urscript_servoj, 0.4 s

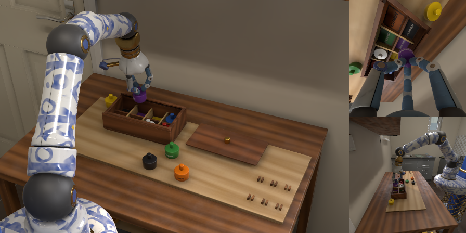R joints -21 43 -15 72 10 54 5, 664 121 139, 21 0 -98, 98 2 21, 8, tips 0 -13 146, 11 6 147, -10 5 147. Torso joints 502. Base. Camera -532 -594 1050, 72 36 -60, 43 -90 -2
servoj([-0.3682, 0.7511, -0.2596, 1.2636, 0.1699, 0.9356, 0.0844])
rq_move(240)
set_thumb([0.000, -0.013, 0.146])
set_index([0.011, 0.006, 0.147])
set_middle([-0.010, 0.005, 0.147])
set_torso([0.502])
set_base([0.000, 0.000, 0.0000])

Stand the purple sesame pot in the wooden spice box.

servoj([-0.3645, 0.7580, -0.2562, 1.2651, 0.1728, 0.9304, 0.0810])
rq_move(255)
set_thumb([0.000, -0.006, 0.143])
set_index([-0.002, -0.001, 0.140])
set_middle([0.003, 0.000, 0.140])
set_base([0.000, 0.000, -0.0001])
